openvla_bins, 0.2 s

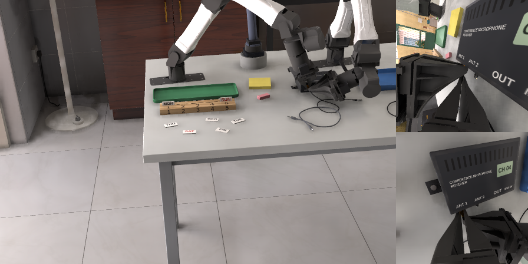R 367 -155 1963, 38 82 43, 92 -37 -13, 8. L 379 -143 1944, -87 40 28, 49 75 45, 4. Camera 1624, -5 -88 -48

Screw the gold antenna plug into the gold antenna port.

127 128 128 125 125 135 95 128 128 128 128 128 128 0
